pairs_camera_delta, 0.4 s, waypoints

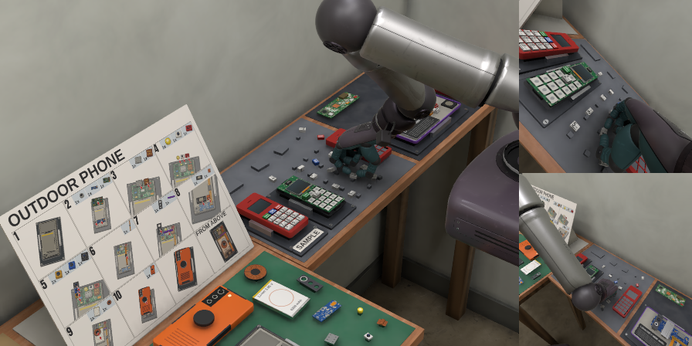R 197 6 1815, 2 81 58, -90 -24 37, 4, tips 17 32 106, 18 59 108, 7 43 74, -10 40 66, -21 39 60. Base. Camera 1071, -2 -81 -58

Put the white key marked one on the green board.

position x=-8 y=-14 z=-18 rotation rx=+0.2 ry=+6.6 rz=+4.6 grip=-4 thumb thumb_x=+1 thumb_y=+3 thumb_z=-2 index index_x=+1 index_y=-4 index_z=-2 middle middle_x=+0 middle_y=+0 middle_z=-5 ring ring_x=+0 ring_y=+0 ring_z=-5 little little_x=+1 little_y=+1 little_z=-4 | base forward=+0 left=+0 turn_left=+0.0
